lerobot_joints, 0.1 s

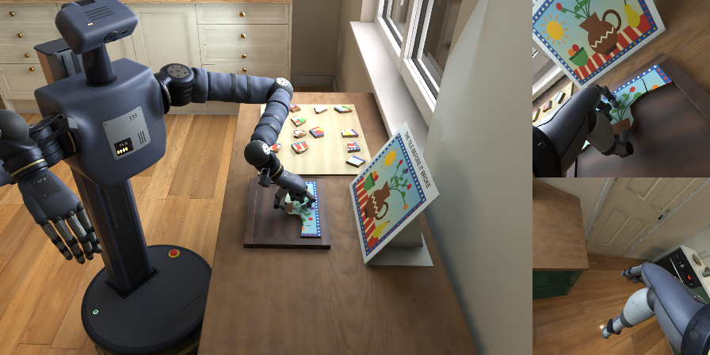R joints 110 78 -70 125 -91 95 -134, 420 -321 313, 0 0 -100, 100 0 0, 96, tips 15 -12 123, 21 106 124, 4 106 125, -13 107 122, -28 104 102. L joints 72 55 -88 121 38 -94 109, 502 262 20, 3 -3 -100, -75 -67 0, 30, tips 16 -16 107, 16 -78 107, 6 -45 63, -10 -42 56, -22 -42 51. Torso joints 593. Base. Camera 1071 -532 891, -51 60 -61, 77 64 -1
{"right_j1.pos": 109.8, "right_j2.pos": 78.1, "right_j3.pos": -69.6, "right_j4.pos": 124.8, "right_j5.pos": -90.8, "right_j6.pos": 95.0, "right_j7.pos": -133.9, "right_grip.pos": 100, "right_thumb_x.pos": 15.0, "right_thumb_y.pos": -12.0, "right_thumb_z.pos": 123.1, "right_index_x.pos": 21.1, "right_index_y.pos": 105.6, "right_index_z.pos": 124.2, "right_middle_x.pos": 4.0, "right_middle_y.pos": 106.3, "right_middle_z.pos": 125.3, "right_ring_x.pos": -12.5, "right_ring_y.pos": 106.7, "right_ring_z.pos": 121.6, "right_little_x.pos": -28.1, "right_little_y.pos": 104.4, "right_little_z.pos": 102.2, "left_j1.pos": 71.6, "left_j2.pos": 55.0, "left_j3.pos": -87.6, "left_j4.pos": 120.6, "left_j5.pos": 38.4, "left_j6.pos": -94.3, "left_j7.pos": 109.1, "left_grip.pos": 31, "left_thumb_x.pos": 15.7, "left_thumb_y.pos": -16.5, "left_thumb_z.pos": 106.9, "left_index_x.pos": 15.9, "left_index_y.pos": -78.1, "left_index_z.pos": 107.4, "left_middle_x.pos": 6.4, "left_middle_y.pos": -45.3, "left_middle_z.pos": 62.6, "left_ring_x.pos": -9.7, "left_ring_y.pos": -42.3, "left_ring_z.pos": 55.8, "left_little_x.pos": -21.9, "left_little_y.pos": -42.0, "left_little_z.pos": 50.6, "t1.pos": 593.0, "forward.pos": 0.0, "left.pos": 0.0, "turn_left.pos": 0.0}

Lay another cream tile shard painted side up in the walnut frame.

{"right_j1.pos": 109.8, "right_j2.pos": 78.1, "right_j3.pos": -69.6, "right_j4.pos": 124.9, "right_j5.pos": -90.8, "right_j6.pos": 95.0, "right_j7.pos": -133.9, "right_grip.pos": 100, "right_thumb_x.pos": 14.9, "right_thumb_y.pos": -12.0, "right_thumb_z.pos": 123.1, "right_index_x.pos": 21.1, "right_index_y.pos": 105.6, "right_index_z.pos": 124.3, "right_middle_x.pos": 3.9, "right_middle_y.pos": 106.3, "right_middle_z.pos": 125.3, "right_ring_x.pos": -12.6, "right_ring_y.pos": 106.7, "right_ring_z.pos": 121.6, "right_little_x.pos": -28.2, "right_little_y.pos": 104.3, "right_little_z.pos": 102.2, "left_j1.pos": 71.9, "left_j2.pos": 55.1, "left_j3.pos": -87.3, "left_j4.pos": 120.9, "left_j5.pos": 38.9, "left_j6.pos": -94.7, "left_j7.pos": 108.9, "left_grip.pos": 31, "left_thumb_x.pos": 16.2, "left_thumb_y.pos": -16.6, "left_thumb_z.pos": 106.8, "left_index_x.pos": 16.4, "left_index_y.pos": -77.5, "left_index_z.pos": 107.4, "left_middle_x.pos": 6.5, "left_middle_y.pos": -44.9, "left_middle_z.pos": 62.8, "left_ring_x.pos": -9.9, "left_ring_y.pos": -42.1, "left_ring_z.pos": 55.9, "left_little_x.pos": -21.5, "left_little_y.pos": -42.0, "left_little_z.pos": 50.6, "t1.pos": 593.1, "forward.pos": 0.0, "left.pos": 0.0, "turn_left.pos": 0.0}
